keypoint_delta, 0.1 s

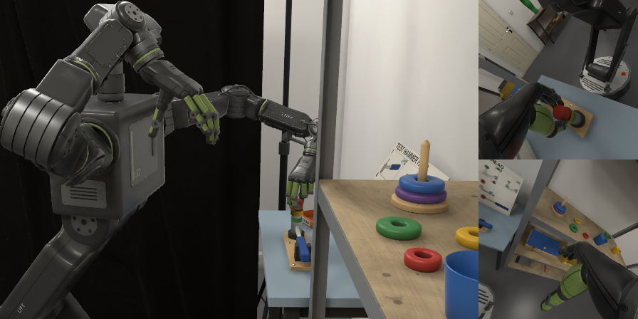R -102 212 1000, 0 100 0, 97 0 -23, 96, tips 15 -12 123, 21 106 124, 4 106 125, -13 107 122, -28 104 102. L 175 519 1506, 0 100 0, 53 0 85, 24, tips 15 -27 124, 24 -67 125, 6 -65 126, -10 -43 56, -22 -42 51. Base. Camera 636, 0 25 97, 100 -1 0

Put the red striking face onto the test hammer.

R500500500t500500500r500500500 L499500500502500479499500524t500486496i499508498m500508497r500500499l501500500 B500500500
